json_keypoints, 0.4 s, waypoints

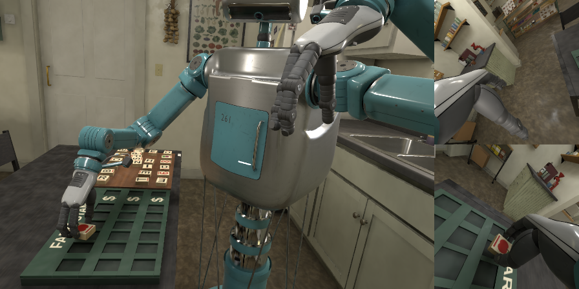R 518 -130 830, -1 -1 -100, 79 61 -1, 36, tips 15 21 124, 21 71 125, 4 72 125. L 387 339 1183, 0 0 -100, -100 0 0, 96, tips 15 12 123, 21 -106 124, 4 -106 125. Base. Camera 709 509 1234, -68 -69 -27, -73 68 9
{"right": {"points": [518.9, -128.7, 950.0, 496.1, -146.6, 830.3, 540.0, -112.4, 829.8], "thumb": [15.0, 20.8, 124.2], "index": [20.7, 71.1, 125.2], "middle": [4.2, 71.9, 124.9]}, "left": {"points": [387.3, 338.7, 1302.8, 329.2, 338.8, 1182.9, 445.2, 338.9, 1182.8], "thumb": [15.2, 12.0, 123.1], "index": [21.2, -105.7, 124.2], "middle": [4.1, -106.2, 125.3]}, "base": [0.0, 0.0, 0.000]}

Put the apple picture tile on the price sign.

{"right": {"points": [557.4, -75.1, 936.5, 544.9, -90.9, 816.5, 569.4, -58.9, 816.5], "thumb": [16.0, 31.8, 122.2], "index": [20.7, 64.1, 124.2], "middle": [4.4, 68.8, 124.1]}, "left": {"points": [387.3, 339.0, 1302.8, 329.2, 338.9, 1182.9, 445.2, 339.0, 1182.8]}, "base": [-0.1, -0.1, 0.000]}
